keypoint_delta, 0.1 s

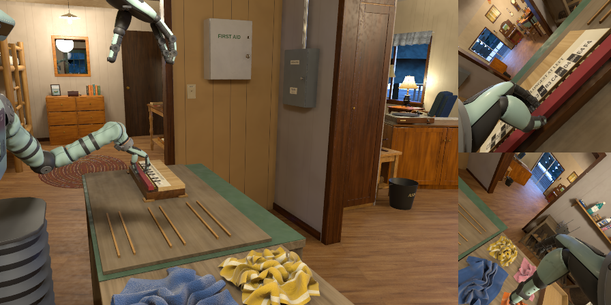R -154 -15 662, 0 100 0, 91 0 41, 81, tips 13 -10 103, 18 89 104, 3 90 105. L -368 433 1491, 0 100 -1, -91 0 -41, 15, tips 12 -25 104, 17 -52 106, 3 -53 105. Base. Camera 506, 0 23 97, 100 -1 0

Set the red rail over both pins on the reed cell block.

R500500500 L500505499514499507487499495t503482494i500513496m500506498 B500500500
